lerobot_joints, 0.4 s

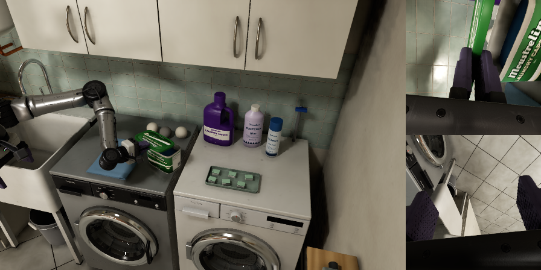R joints 123 -2 -101 57 -56 94 36, 553 76 425, 3 7 -100, 38 -92 -6, 94. L joints 102 63 -126 101 -158 113 34, 506 578 187, 11 98 -13, 0 -14 -99, 9. Torso joints 405. Base. Camera 1371 -78 1006, -51 63 -59, 77 63 0
{"right_j1.pos": 122.8, "right_j2.pos": -1.5, "right_j3.pos": -100.5, "right_j4.pos": 56.9, "right_j5.pos": -55.8, "right_j6.pos": 94.4, "right_j7.pos": 35.8, "right_grip.pos": 100, "left_j1.pos": 101.7, "left_j2.pos": 62.9, "left_j3.pos": -126.2, "left_j4.pos": 101.2, "left_j5.pos": -158.0, "left_j6.pos": 112.6, "left_j7.pos": 33.5, "left_grip.pos": 9, "t1.pos": 405.0, "forward.pos": 0.0, "left.pos": 0.0, "turn_left.pos": 0.0}

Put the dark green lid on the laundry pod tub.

{"right_j1.pos": 122.8, "right_j2.pos": -1.6, "right_j3.pos": -100.5, "right_j4.pos": 56.8, "right_j5.pos": -55.8, "right_j6.pos": 94.4, "right_j7.pos": 35.8, "right_grip.pos": 100, "left_j1.pos": 100.5, "left_j2.pos": 64.9, "left_j3.pos": -125.4, "left_j4.pos": 98.5, "left_j5.pos": -156.8, "left_j6.pos": 107.4, "left_j7.pos": 33.4, "left_grip.pos": 0, "t1.pos": 405.1, "forward.pos": -0.1, "left.pos": 0.0, "turn_left.pos": 0.0}
